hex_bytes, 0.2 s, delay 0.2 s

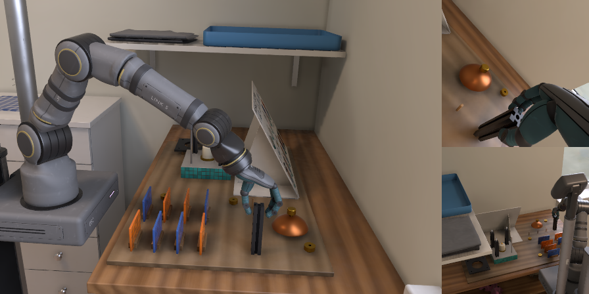R 97 425 776, 0 100 0, 100 0 -4, 30, tips 12 18 104, 20 60 105, 5 61 105. Base. Camera 1344, 1 34 94, 100 -3 0

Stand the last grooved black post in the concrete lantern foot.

800800800800800800C138008008008027E58008007E7800800800800
